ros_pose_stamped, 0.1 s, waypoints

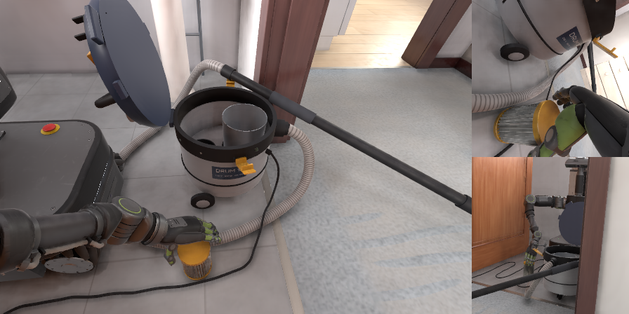R 468 -191 127, 17 -30 -94, 87 50 0, 83, tips 16 -7 110, 25 106 106, 7 108 111, -11 107 107, -30 102 88. Camera 522 -432 704, 11 68 -73, 99 -12 4
pose: {position: {x: 0.4676, y: -0.1913, z: 0.1271}, orientation: {x: 0.492, y: 0.853, z: -0.088, w: 0.151}}
gripper: {position: 0.0835}
thumb: {thumb_x: 0.0160, thumb_y: -0.0074, thumb_z: 0.1100}
index: {index_x: 0.0251, index_y: 0.1061, index_z: 0.1061}
middle: {middle_x: 0.0066, middle_y: 0.1084, middle_z: 0.1106}
ring: {ring_x: -0.0113, ring_y: 0.1072, ring_z: 0.1070}
little: {little_x: -0.0303, little_y: 0.1022, little_z: 0.0877}

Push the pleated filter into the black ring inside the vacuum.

pose: {position: {x: 0.4677, y: -0.1911, z: 0.1204}, orientation: {x: 0.492, y: 0.853, z: -0.089, w: 0.147}}
thumb: {thumb_x: 0.0160, thumb_y: 0.0009, thumb_z: 0.1110}
index: {index_x: 0.0251, index_y: 0.1027, index_z: 0.1075}
middle: {middle_x: 0.0066, middle_y: 0.1070, middle_z: 0.1110}
ring: {ring_x: -0.0114, ring_y: 0.1067, ring_z: 0.1072}
little: {little_x: -0.0299, little_y: 0.1011, little_z: 0.0883}
